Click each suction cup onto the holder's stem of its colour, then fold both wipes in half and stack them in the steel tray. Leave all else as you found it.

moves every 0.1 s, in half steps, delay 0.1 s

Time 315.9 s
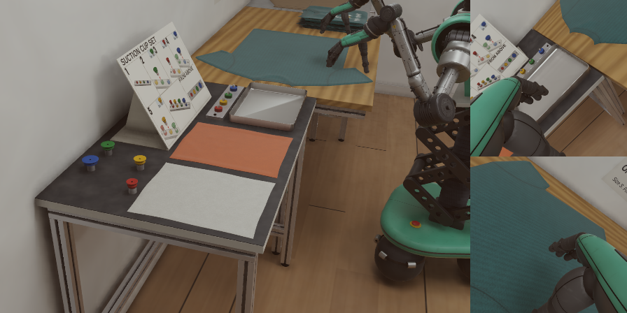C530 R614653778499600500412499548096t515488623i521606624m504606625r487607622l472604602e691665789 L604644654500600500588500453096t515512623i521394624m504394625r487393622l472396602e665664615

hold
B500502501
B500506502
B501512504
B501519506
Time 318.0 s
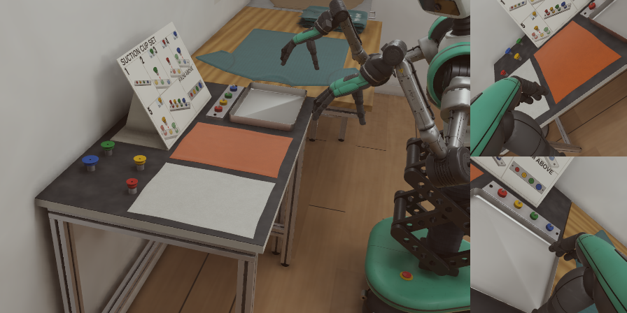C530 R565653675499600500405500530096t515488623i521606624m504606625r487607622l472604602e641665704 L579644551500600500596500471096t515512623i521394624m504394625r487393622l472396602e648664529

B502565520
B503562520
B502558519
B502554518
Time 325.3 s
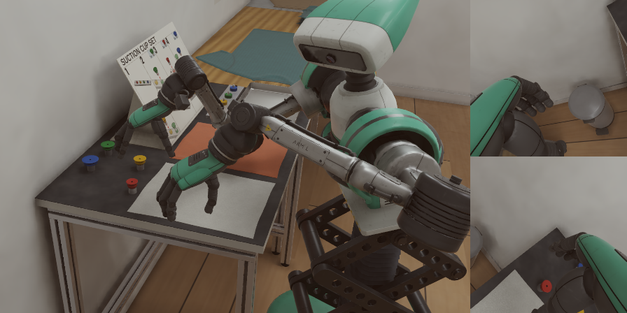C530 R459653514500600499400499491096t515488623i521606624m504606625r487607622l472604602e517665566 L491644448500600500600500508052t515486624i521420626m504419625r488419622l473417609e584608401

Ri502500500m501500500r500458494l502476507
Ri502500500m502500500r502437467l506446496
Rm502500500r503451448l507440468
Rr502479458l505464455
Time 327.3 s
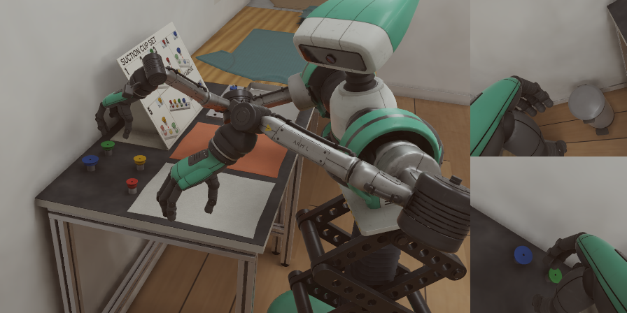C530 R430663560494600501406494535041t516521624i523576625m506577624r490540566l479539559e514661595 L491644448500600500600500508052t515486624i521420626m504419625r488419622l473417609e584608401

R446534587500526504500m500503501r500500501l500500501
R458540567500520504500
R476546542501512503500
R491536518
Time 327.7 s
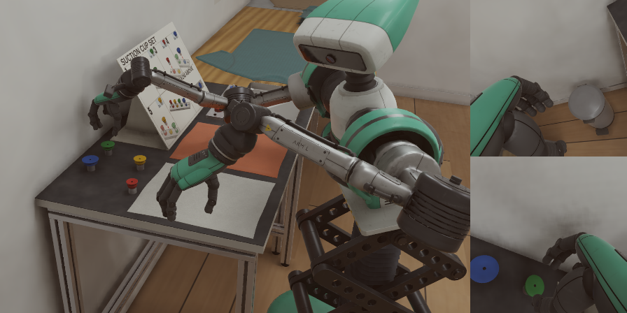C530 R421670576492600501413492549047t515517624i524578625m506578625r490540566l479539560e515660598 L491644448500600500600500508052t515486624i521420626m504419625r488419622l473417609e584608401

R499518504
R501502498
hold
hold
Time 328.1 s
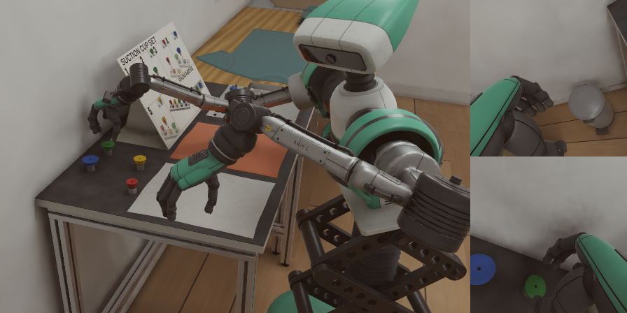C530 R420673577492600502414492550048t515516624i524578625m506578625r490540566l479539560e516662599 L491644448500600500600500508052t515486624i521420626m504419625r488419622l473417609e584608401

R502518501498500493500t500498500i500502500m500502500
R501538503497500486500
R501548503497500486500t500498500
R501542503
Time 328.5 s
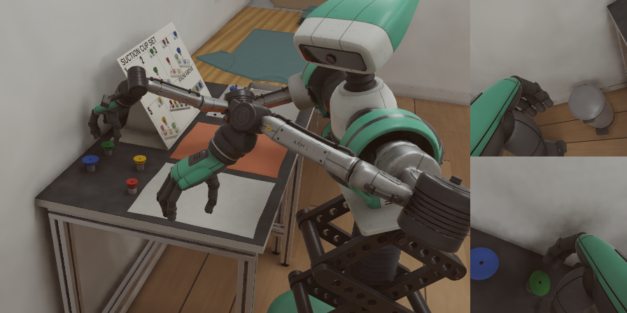C530 R420678577498600501413498550051t515514624i524580625m506580625r490540566l479539560e516662598 L491644448500600500600500508052t515486624i521420626m504419625r488419622l473417609e584608401

R502526501e504504506
R502510501500500500500
hold
hold
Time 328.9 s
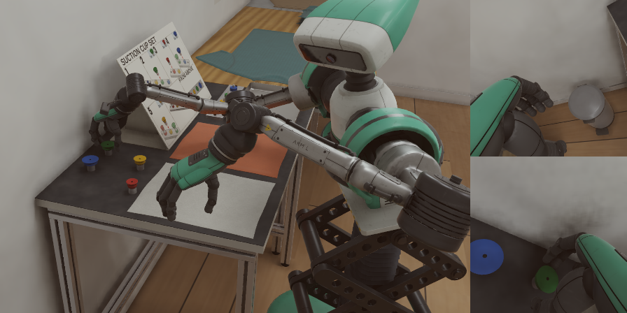C530 R420683577499600500413499550052t515514624i524580625m506580625r490540566l479539560e516663599 L491644448500600500600500508052t515486624i521420626m504419625r488419622l473417609e584608401

hold
Rt500505500i500495500m500495500
hold
Rt500505500i500495500m500495500
Rt500504500i500495500m500495500
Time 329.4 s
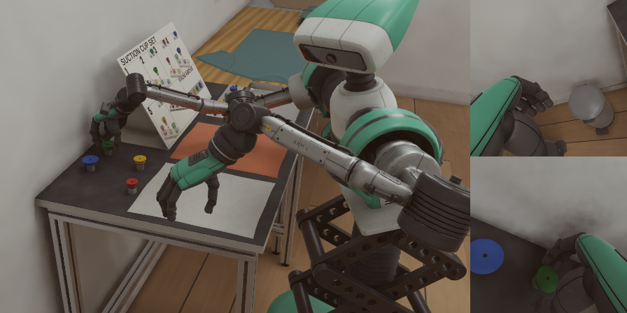C530 R420683577500600500413500550043t515518624i524576625m506576625r490540566l479539560e516663599 L491644448500600500600500508052t515486624i521420626m504419625r488419622l473417609e584608401

Rt500504500i500495500
Ri500495500m500495500
Rt500504500i500495500m500495500
Rt500499500i500495500m500501500
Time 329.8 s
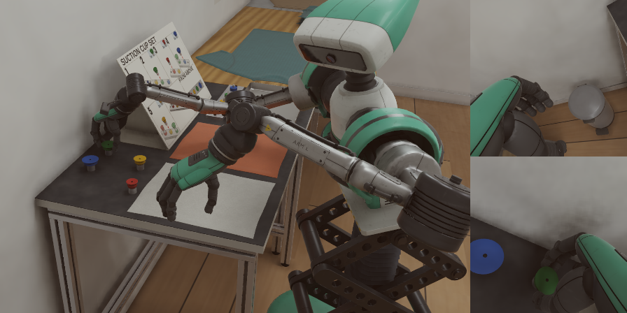C530 R420683577500600500413500550035t515521624i524570625m506571625r490540566l479539560e516663599 L491644448500600500600500508052t515486624i521420626m504419625r488419622l473417609e584608401

Rt499500500i500499500m500499500
Rt500508499i500498500m500496499r500500499l500500499
Rt501516497i499495499m500493498r500500497l500500497
Rt501513497l501500497
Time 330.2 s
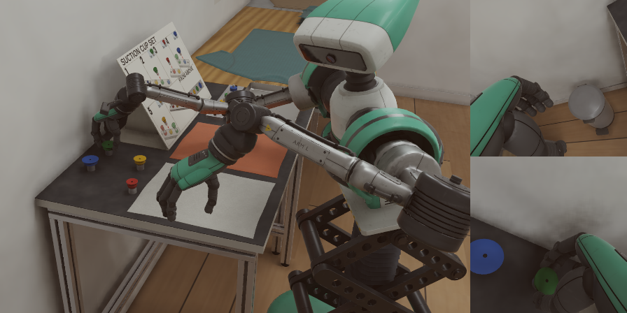C530 R420683577500600500413500550033t515522624i524568626m506570625r490540565l479539559e516663599 L491644448500600500600500508052t515486624i521420626m504419625r488419622l473417609e584608401

Rt501513497i499494498m500493498r500500497
Rt501511498i499493498r500500497l501501498
Rt501512498i499492498m500491498l501501498
Rr500500497l500500498
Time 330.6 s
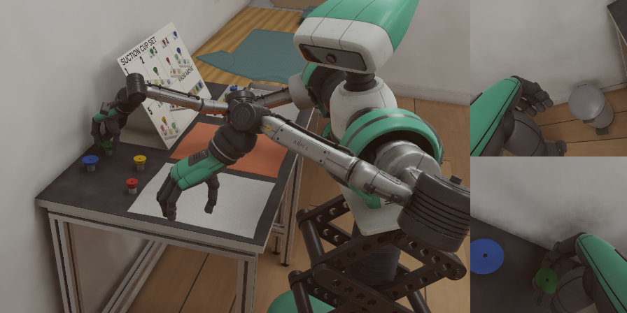C530 R420683577500600500413500550029t515524624i523567625m506569625r490540562l479540556e516663599 L491644448500600500600500508052t515486624i521420626m504419625r488419622l473417609e584608401

Rt501513497l500500498
R500494500m500494498r500501497l500500498
R500470500
R503440499i500494499r500501498l500501498
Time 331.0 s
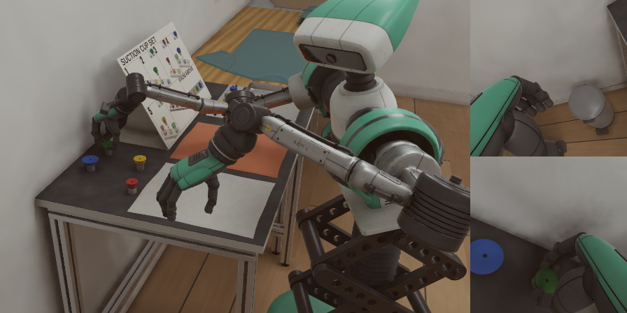C530 R420682577500600500413500550028t516524624i523566625m506568625r490540558l479540553e516662599 L491644448500600500600500508052t515486624i521420626m504419625r488419622l473417609e584608401

R517414496
R540406491500502500500
R572432484i499494498r500501499l500501499
R598464477499504497500t501515497i499493498m499492497
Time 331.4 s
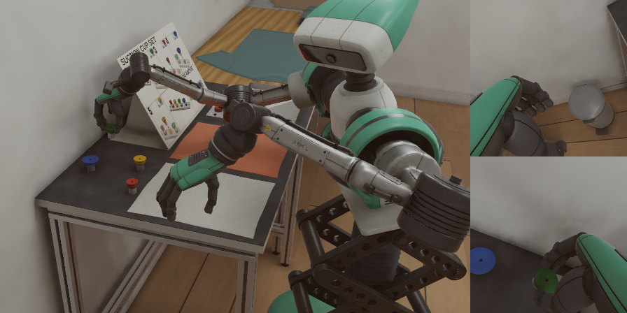C530 R425666576499600500414499550028t516524624i524566625m507568625r490541557l478541551e514658599 L491644448500600500600500508052t515486624i521420626m504419625r488419622l473417609e584608401

R607492476t501517496i498492498m499491497r499501499
R601494476499502497500t501519495i498491497m499490496r499502499e524518539
R601496476499502497500e518462590
R610498479499504497500r500501500e516412621
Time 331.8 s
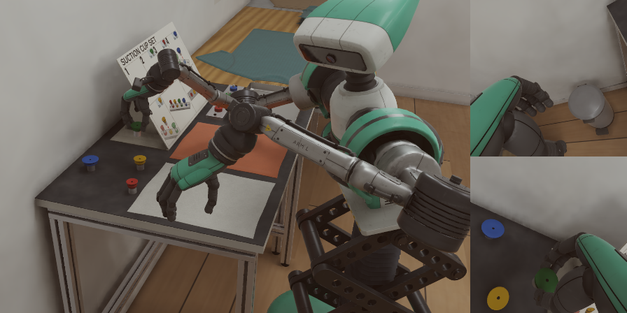C530 R446663571499600499414499552027t516525624i523566625m506568625r490543556l478542551e519664604 L491644448500600500600500508052t515486624i521420626m504419625r488419622l473417609e584608401

R617504501498506495500m500491497e530406620
R615504528496506492500e547428603
R598502558e567440600
R576502588496504494500e588444601
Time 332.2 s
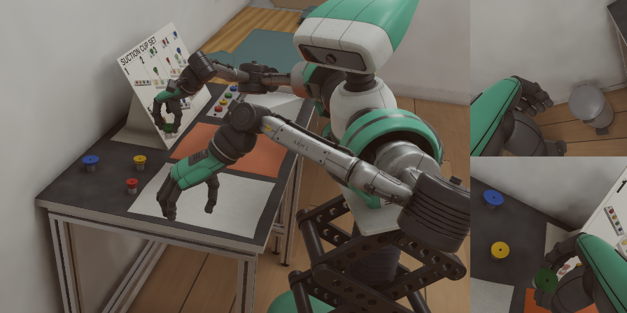C530 R468664572500600499416501554027t516525624i523566625m506567625r490543556l478542551e525649626 L491644448500600500600500508052t515486624i521420626m504419625r488419622l473417609e584608401

R556504608496504494500e605448595
R544504617498504495500e618450585
R539500617499504497500
R537500618499504497500
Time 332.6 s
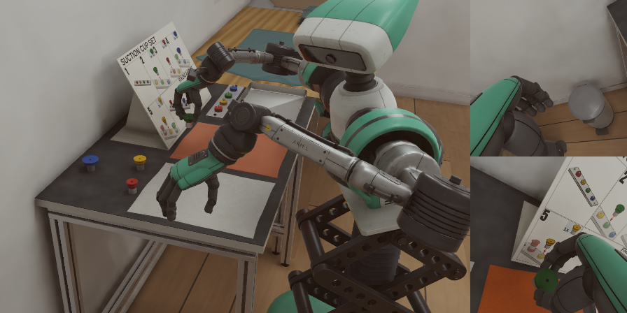C530 R479665593502600497417504556027t516525624i523566625m506567625r490543556l478542551e545638645 L491644448500600500600500508052t515486624i521420626m504419625r488419622l473417609e584608401

R537502618499504497500
R538502617499504497500
R538500617498504499500
R537500618498504499500
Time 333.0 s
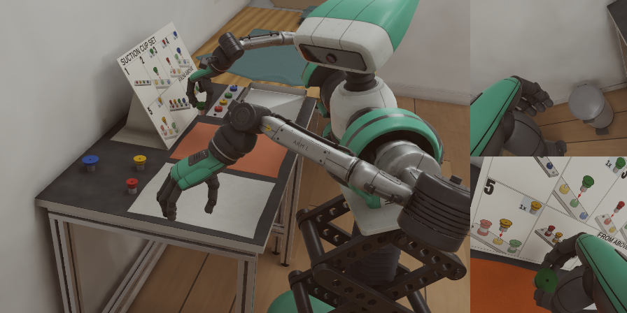C530 R486665616504600496419505558027t516525624i523566625m506567625r490543556l478542551e571623654 L491644448500600500600500508052t515486624i521420626m504419625r488419622l473417609e584608401

R537500618498504499500
R538500617499504497500
R536500616499504497500t500518495i500492498e572472480
R535502618e558484481
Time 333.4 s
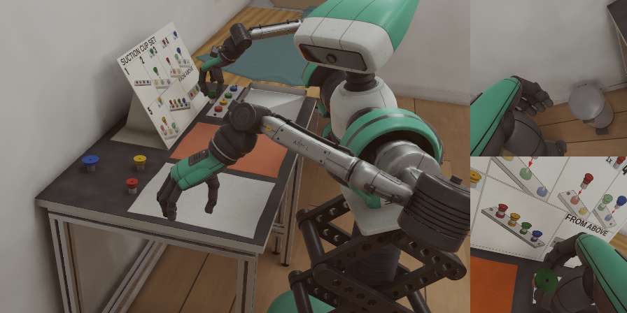C530 R494665639505600494420507560027t516525624i523566625m506567625r490543556l478542551e592610651 L491644448500600500600500508052t515486624i521420626m504419625r488419622l473417609e584608401

R537502618500504500500e547490483
R538502617500504500500e537492486
R536502614498504499500e527498491
R535502611499504497500e517502494
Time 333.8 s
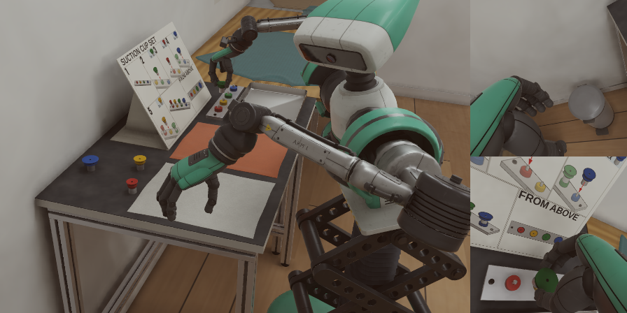C530 R501666663505600493422508562027t515525624i524566625m506568625r490543556l478542551e602608647 L491644448500600500600500508052t515486624i521420626m504419625r488419622l473417609e584608401

R532502602
R527500583501504498500
R516500553
R508500524
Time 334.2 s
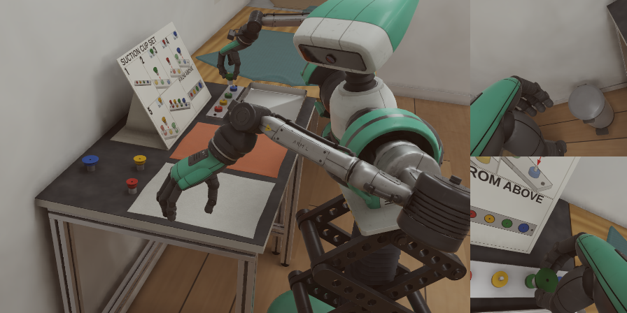C530 R507666682506600492424509564027t515525624i524566625m506568625r490543556l478542551e604608647 L491644448500600500600500508052t515486624i521420626m504419625r488419622l473417609e584608401

hold
hold
hold
hold
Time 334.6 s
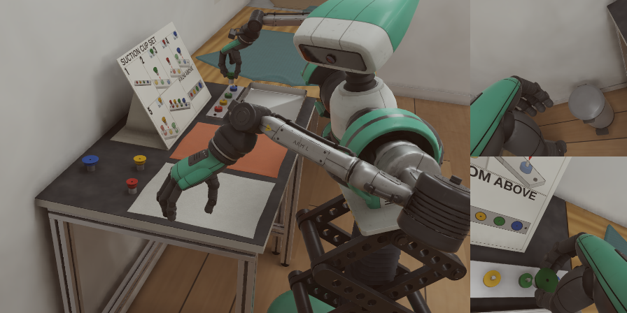C530 R507667683506600493424509564027t515525624i524566625m506568625r490543556l478542551e604608647 L491644448500600500600500508052t515486624i521420626m504419625r488419622l473417609e584608401

R496512500
R491526501
R489536500
R491536501
R496534500
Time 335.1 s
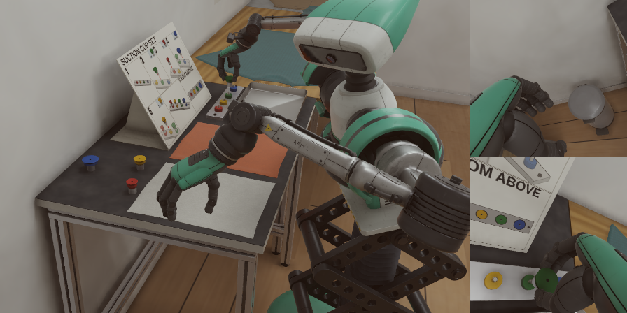C530 R506671683506600493424509564027t515525624i524566625m506568625r490543556l478542551e603609648 L491644448500600500600500508052t515486624i521420626m504419625r488419622l473417609e584608401

R498530499
R500520500t501512497i498495498m500493497
Rt501513497i498495499
hold
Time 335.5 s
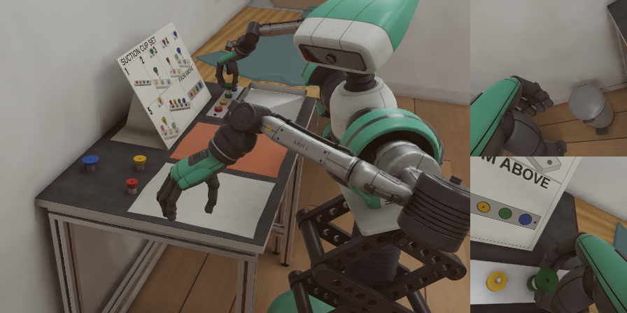C530 R505677683506600493424509564029t515524624i524567625m506569625r490543556l478542551e601610648 L491644448500600500600500508052t515486624i521420626m504419625r488419622l473417609e584608401

hold
Rt500507499i500497499m500496499
Rt499500500i500500499m500499500
Rt500499500i500501500m500501500
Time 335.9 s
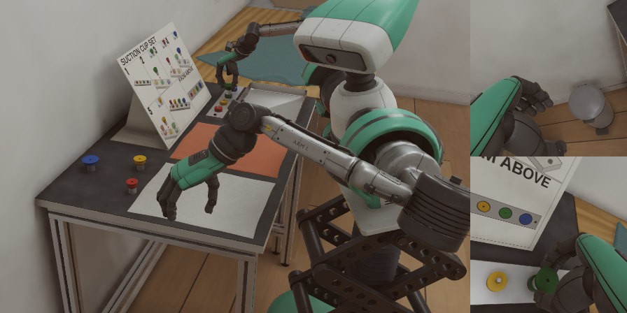C530 R505677683506600493424509564031t515523624i524567625m506570625r490543556l478542551e601610648 L491644448500600500600500508052t515486624i521420626m504419625r488419622l473417609e584608401

Rt500499500i500502500m500501500
Rt500499500i500502500m500502500
Rt500498500i500503500m500502500
Rt500493500i500508500m500507500r500498503l500499503
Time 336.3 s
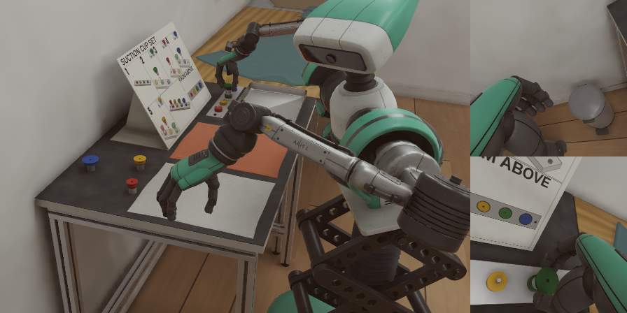C530 R505677683506600493424509564035t515521624i524570625m506572626r490543556l478542551e601610648 L491644448500600500600500508052t515486624i521420626m504419625r488419622l473417609e584608401

Rt500494500r500499503
Rt500497500i500505500m501504500r500498506l501498506
Rr500499504l500499503
R503490499503498503500l500500503
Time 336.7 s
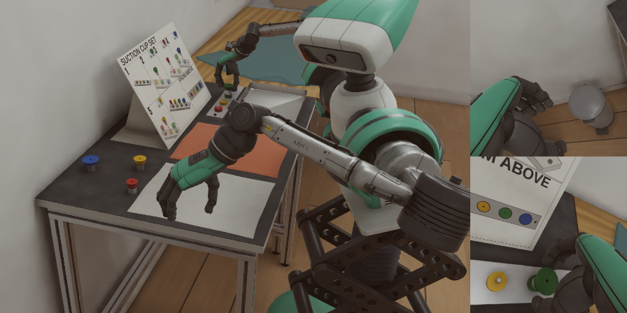C530 R505677683506600493424509564048t515515624i524577625m506578626r490542560l478540554e601610648 L491644448500600500600500508052t515486624i521420626m504419625r488419622l473417609e584608401

R503474497509498510500r500500502l500500502
R512468492513500511500r500500502
R525474479510500508500r500500502
R531490473r500500502l501500501
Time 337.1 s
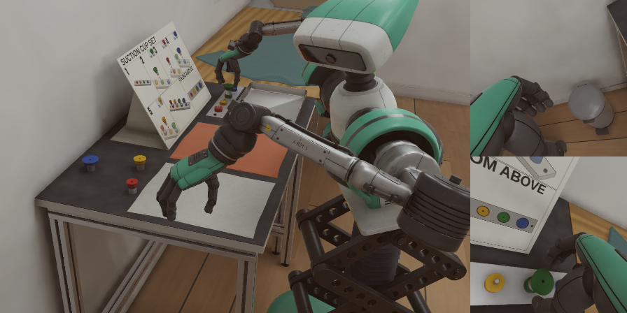C530 R506673683501600498423502564048t515515624i524578625m507578626r490541564l478540558e605608646 L491644448500600500600500508052t515486624i521420626m504419625r488419622l473417609e584608401

R530506477
R521518484500500500500i500501500
R509520493r500499501l500499501e507506498
R503520499
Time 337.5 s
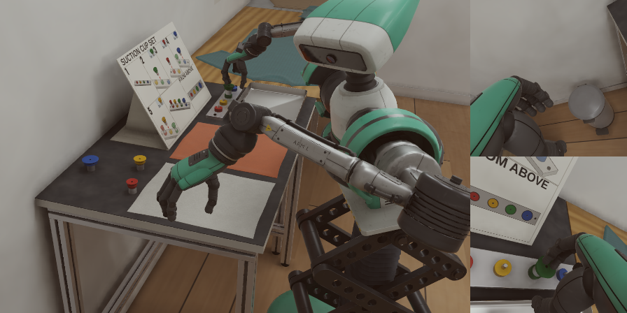C530 R511673679500600500423500564048t515515624i524578625m507578626r490541565l479540559e611606643 L491644448500600500600500508052t515486624i521420626m504419625r488419622l473417609e584608401

R502520501
R502524501
R502528501
R502528501
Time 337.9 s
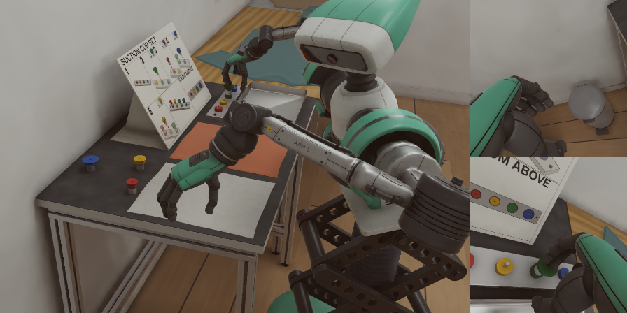C530 R511674678498600502423497564048t515515624i524578625m506578625r490540566l478539560e611606643 L491644448500600500600500508052t515486624i521420626m504419625r488419622l473417609e584608401

Ri499501501
Ri499502501
Rm500502502
Ri500502501
R502522501t500503500i500499501m500499501
R501500498t500504500
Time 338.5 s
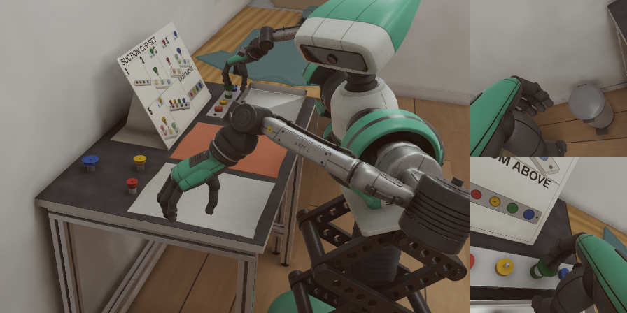C530 R511675678497600502423496564047t515515624i524577625m506578625r490540566l478539560e612607643 L491644447500600500600500508052t515486624i521420626m504419625r488419622l473417609e584608401

R497474490496498494500t501510499i500496500m500496500r500501498l501501498
R484454464498490495500t501517497i499491499m500491498r500500497l501500497
R470444431499482497500t500498500i500499500m500499500r500500501l500500501
R461464404498476499500r500500502l500500502
